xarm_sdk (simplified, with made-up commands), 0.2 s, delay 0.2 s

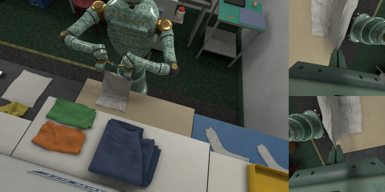R 425 -94 222, 3 0 -100, 100 1 3, 2. L 422 102 221, 2 0 -100, -100 0 -2, 3. Base. Camera 1035 282 1198, -46 -3 -89, -27 96 10
right.set_servo_cartesian([425.5, -94.4, 222.3, 178.3, 0.1, 90.5])
right.set_gripper_position(15)
left.set_servo_cartesian([422.4, 101.9, 220.7, -178.9, 0.2, -90.0])
left.set_gripper_position(20)
base.move(0.0, 0.0, 0.0)

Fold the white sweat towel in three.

right.set_servo_cartesian([397.3, -94.0, 189.2, 183.1, -0.1, 90.5])
right.set_gripper_position(14)
left.set_servo_cartesian([394.4, 102.1, 187.9, -183.6, 0.0, -90.0])
left.set_gripper_position(15)
base.move(-0.1, 0.0, 0.0)
